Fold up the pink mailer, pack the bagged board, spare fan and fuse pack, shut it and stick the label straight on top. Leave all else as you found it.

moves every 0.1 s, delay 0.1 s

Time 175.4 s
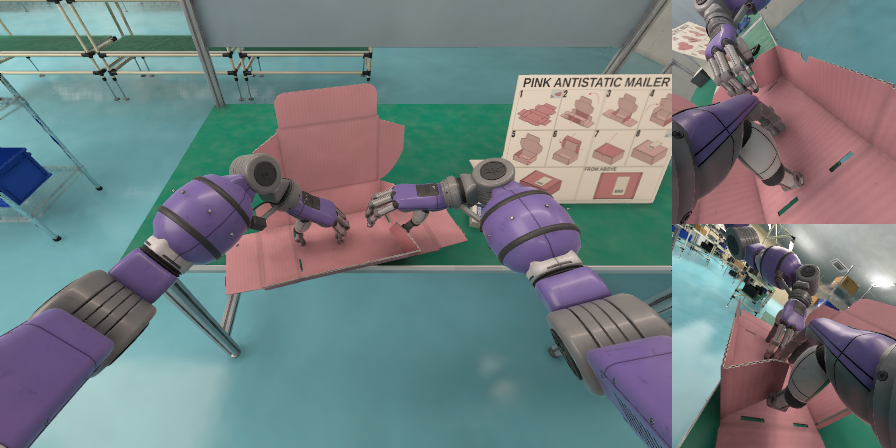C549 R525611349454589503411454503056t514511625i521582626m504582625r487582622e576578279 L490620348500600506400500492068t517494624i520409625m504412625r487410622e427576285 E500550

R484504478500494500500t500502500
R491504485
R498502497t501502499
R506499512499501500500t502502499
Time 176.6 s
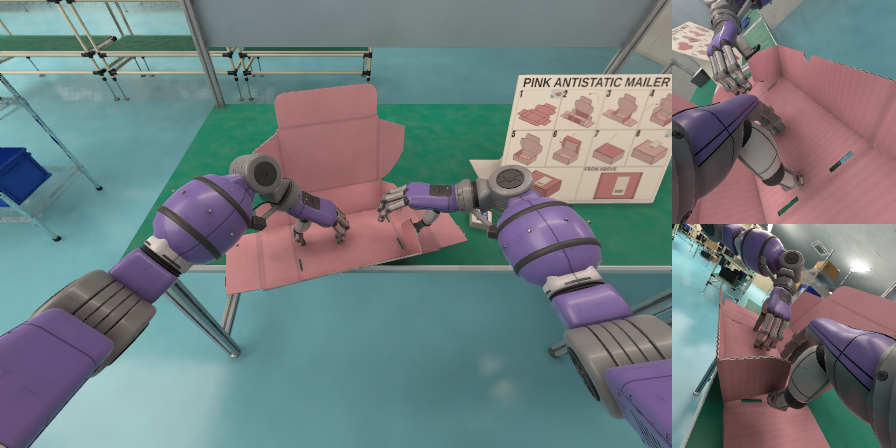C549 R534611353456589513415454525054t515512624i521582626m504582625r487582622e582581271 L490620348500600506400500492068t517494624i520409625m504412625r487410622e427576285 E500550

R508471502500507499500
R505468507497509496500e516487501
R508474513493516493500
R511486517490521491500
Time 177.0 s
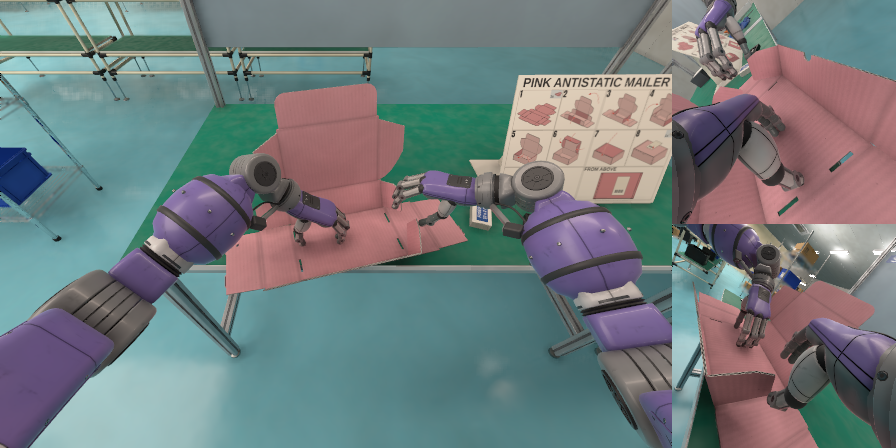C549 R540602354461590519419457540054t515512624i521582626m504582625r487582622e589580266 L490620348499600506400500492068t517494624i520409625m504412625r487410622e427576285 E500550

R512496518490522490500
R512501518490522489500
R512502519490523489500
R512503519490523489500
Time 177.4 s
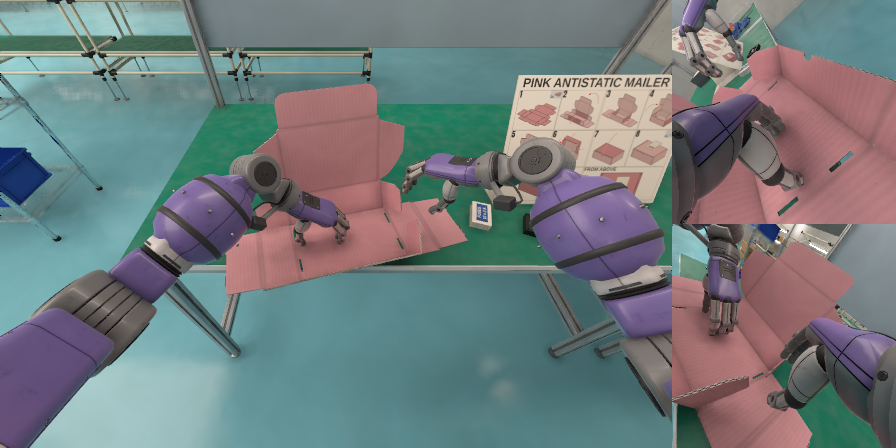C549 R545599360480597515431475568054t515512624i521582626m504582625r487582622e592574269 L490620348499600506400500492068t517494624i520409625m504412625r487410622e427576285 E500550

R513503519490523489500
R513503519490523489500
R512503519490523489500
R510503516491519491500
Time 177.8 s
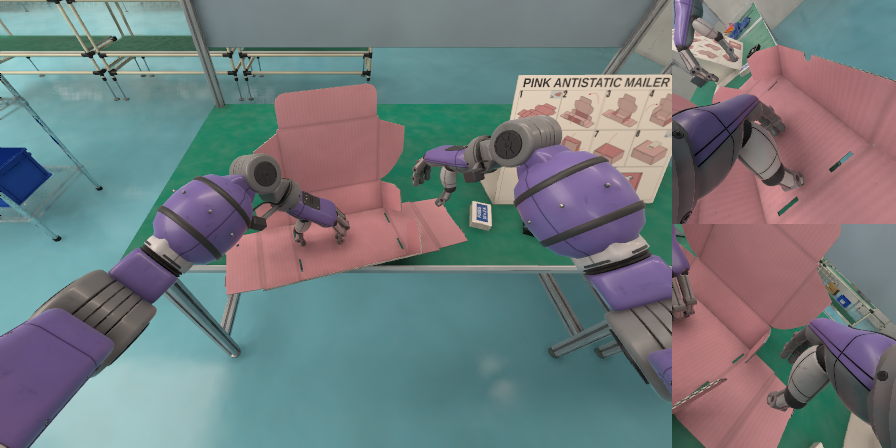C549 R552600367498600505455495589054t515512624i521582626m504582625r487582622e588571277 L490620348499600506400500492068t517494624i520409625m504412625r487410622e427576285 E500550

R508502513493515493500
R505502508496509495500
hold
hold
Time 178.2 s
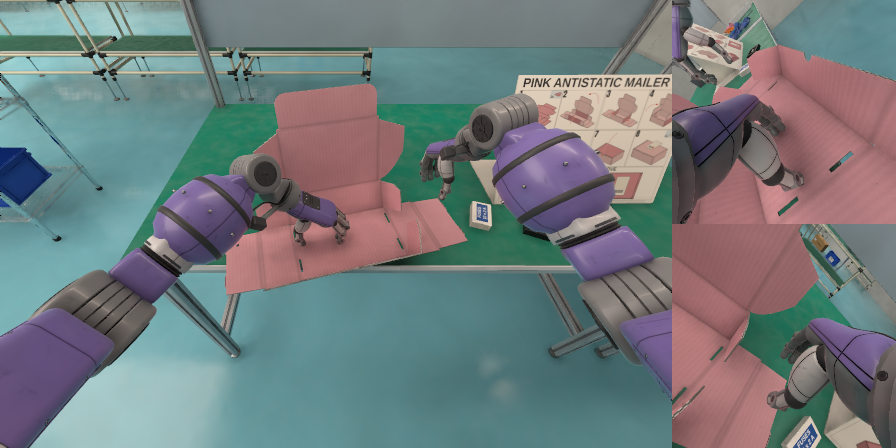C549 R556600372508599494476508597054t515512624i521582626m504582625r487582622e583567284 L490620348500600506400500492068t517494624i520409625m504412625r487410622e427576285 E500550

hold
R498511505499500500500
R497522510497500499500
R495531514495500499500
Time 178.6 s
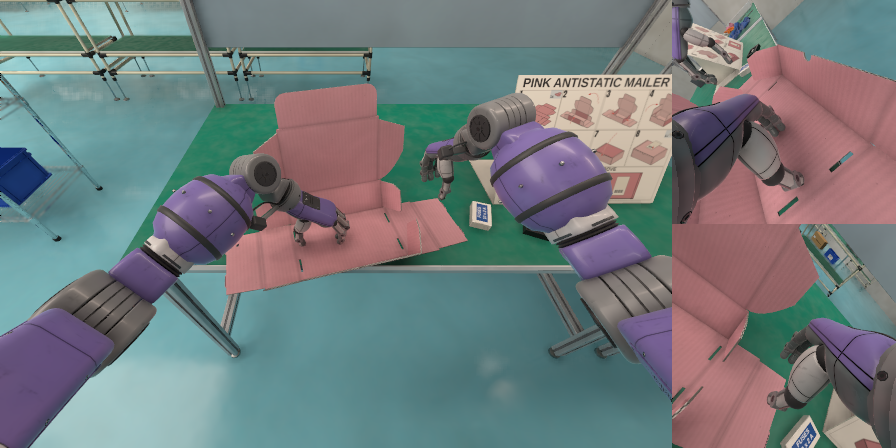C549 R556601372509599493476509597054t515512624i521582626m504582625r487582622e582568284 L490620348499600506400500492068t517494624i520409625m504412625r487410622e427576285 E500550

R496533514495500499500
R496529510
R498522506499500499500
R499518503
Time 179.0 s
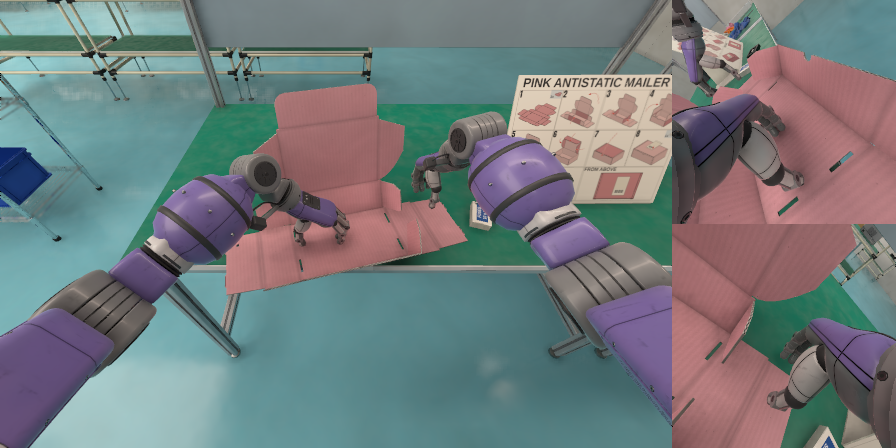C549 R554613376510599487477515596054t515512624i521582626m504582625r487582622e575568288 L490620348499600506400500492068t517494624i520409625m504412625r487410622e427576285 E500550

R500516502
R499513501
R499511500
R498507497
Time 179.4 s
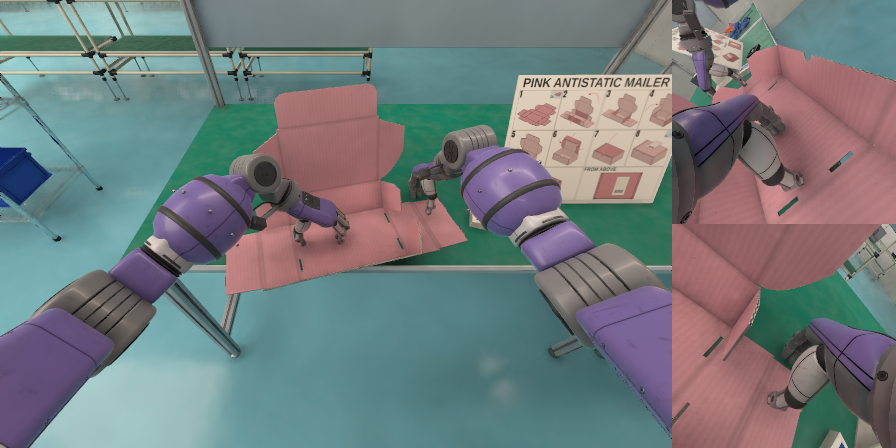C549 R554619377511599487477515596054t515512624i521582626m504582625r487582622e573569289 L490620348500600506400500492068t517494624i520409625m504412625r487410622e427576285 E500550

R497507492
R499507485498503500500i501501500
R503507480498506500500
R506507477498507500500i502498500
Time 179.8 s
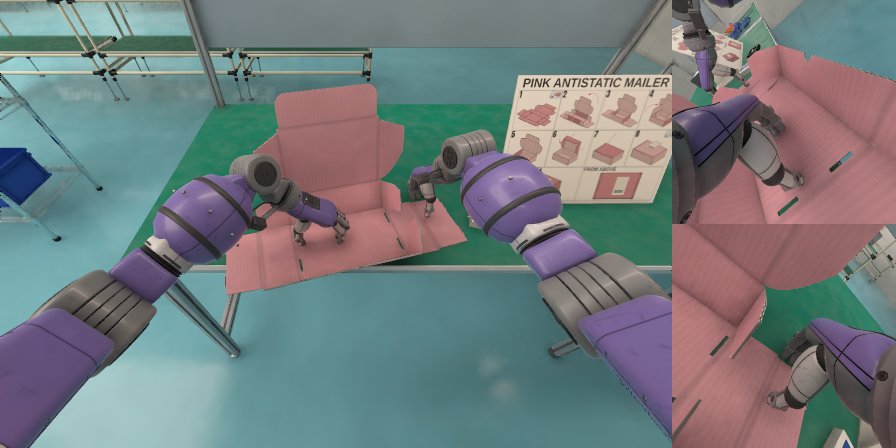C549 R553620375510599489478513597056t515512624i520584625m504582625r487582622e575571286 L490620348500600506400500492068t517494624i520409625m504412625r487410622e427576285 E500550

R507507478497507500500i501497500
R507507478497507499500i501496500m500495500
R507508478497508499500i500495500m499493499
R506508477497508500500m499492499
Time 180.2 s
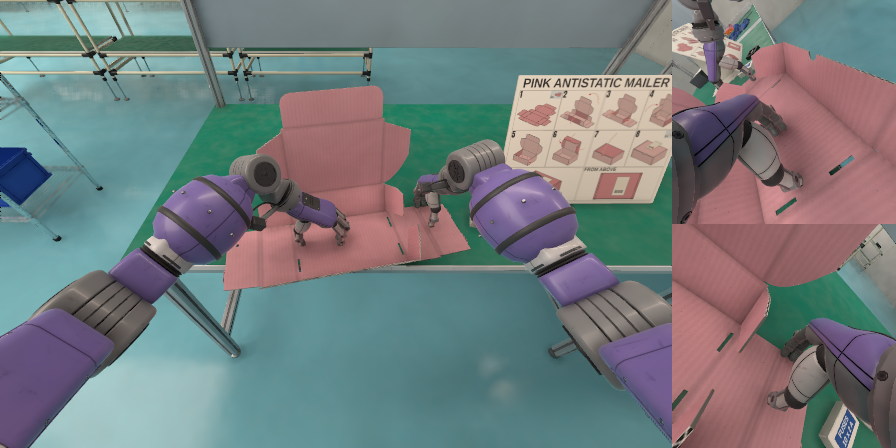C549 R555619367508599489487512598059t515512624i521585625m504587625r487582622e580575279 L490620347500600505400500493069t515495624i522410625m504412625r487410622e427576285 E500550

R506508477496508500500i500494500m499491499
R506507477496508500500m500490499
R505507479496507499500i500494500m500490499
R503507485497505499500m500490499
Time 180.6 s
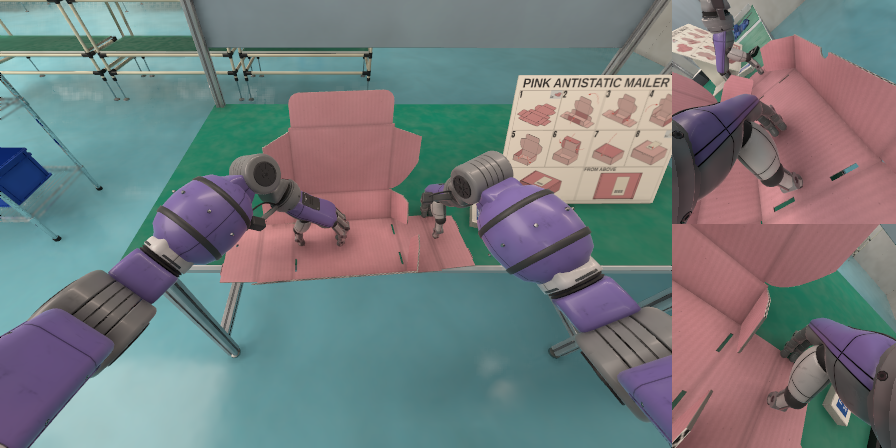C549 R556620359507599488498512599057t515512624i521583625m504585625r487582622e584578273 L490620347500600505400500493070t514496624i522410625m504412625r487410622e427576285 E500550

R502506492
R503500499m500491499
R505490502
R505474503
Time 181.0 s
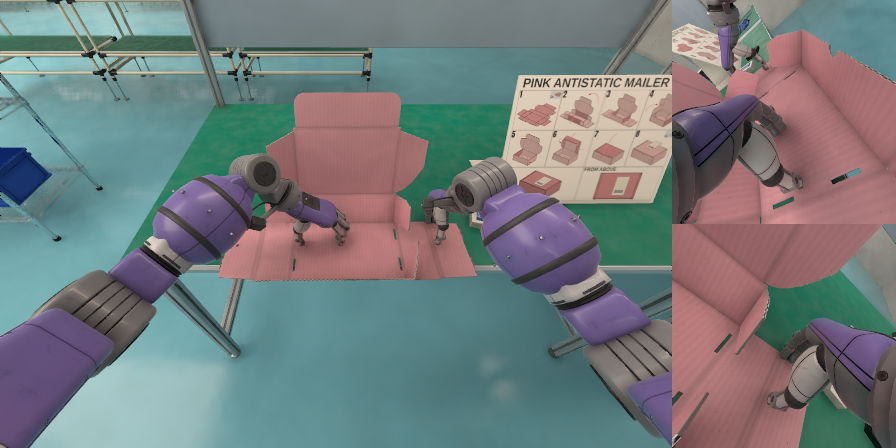C549 R557619355507599487502513599053t515512624i521580625m504582625r487582622e586579270 L490620347500600505400500493071t514496624i522409625m504412625r487410622e427576285 E500550

R503464502i500501500m500495499
R501472503i500503500m500504500
R500491502m500506501
Ri500502500m500506501
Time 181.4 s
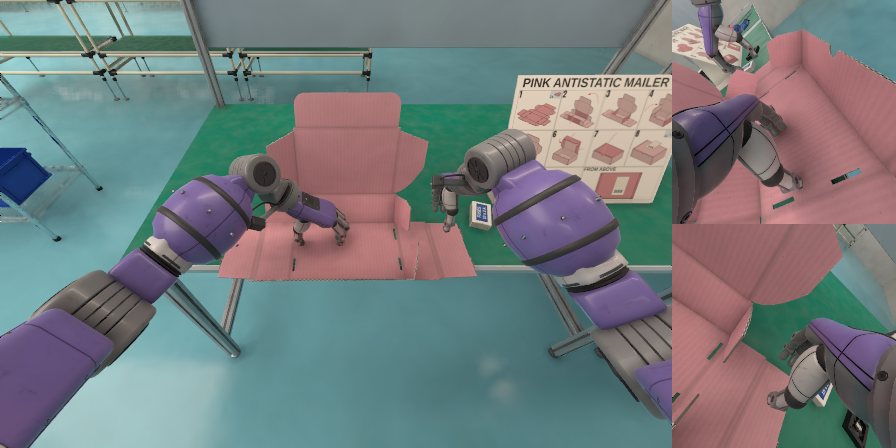C549 R558608356507599486502514599050t515512624i521579625m504576624r487582622e587575274 L490620348500600505400500493071t514496624i522409625m504412625r487410622e427576285 E500550

hold
R500501500500499501500
R504501494504494503500e515500485
R509501486509488506500e528501469
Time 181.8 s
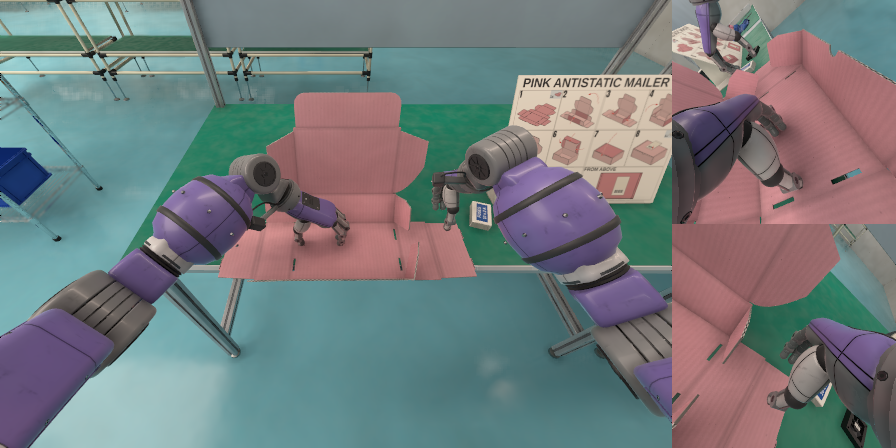C549 R558608355506599485502515599054t515512624i521581625m504582625r487582622e587575274 L490620348500600505400500493071t514496624i522409625m504412625r487410622e427576285 E500550

R513501479514483509500e537500453
R514500475516480511500
R515500473517479511500
R516500473517479511500
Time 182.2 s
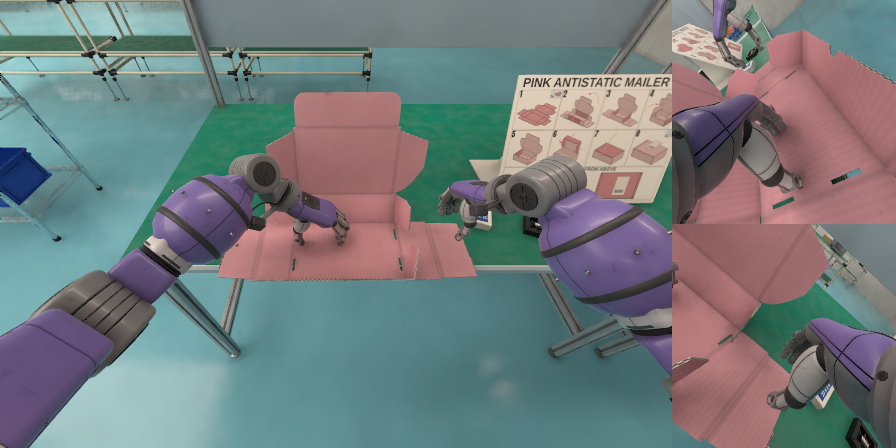C549 R562607348497600503479496598054t515512624i521581625m504582625r487582622e600575257 L490620347500600505400500493071t514496624i522409625m504412625r487410622e427576285 E500550

R515501475516479511500
R515501476516479511500e523476461
R515501478515481510500e509492467
R517502479515482510500e491517469
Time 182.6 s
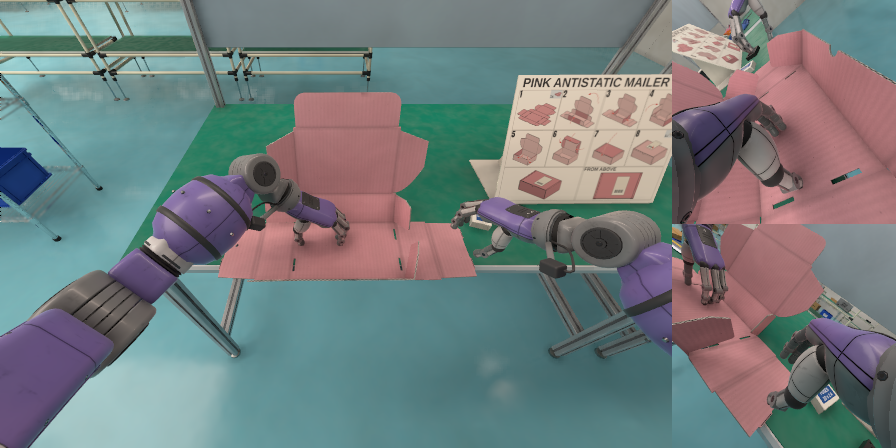C549 R567607337479595522454470584054t515512624i521581625m504582625r487582622e612566237 L490620348500600505400500493071t514496624i522409625m504412625r487410622e427576285 E500550

R516503479515481511500e478533475
R515505478516480511500e474534485
R512512480515482510500
R508523486511486508500
